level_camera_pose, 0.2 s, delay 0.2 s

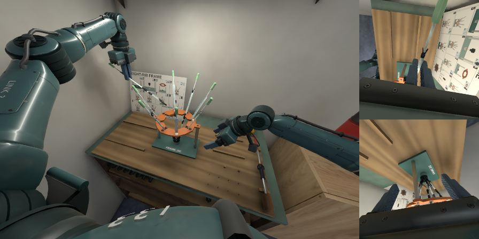R 140 394 343, -48 82 32, -56 0 -83, 95. L -255 220 590, -6 100 5, 43 -2 90, 8. Base. Head 19 40. Camera 1328, 0 64 77, 100 0 0
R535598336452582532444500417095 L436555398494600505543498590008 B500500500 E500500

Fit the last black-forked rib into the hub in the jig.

L456541390465590526558499582000
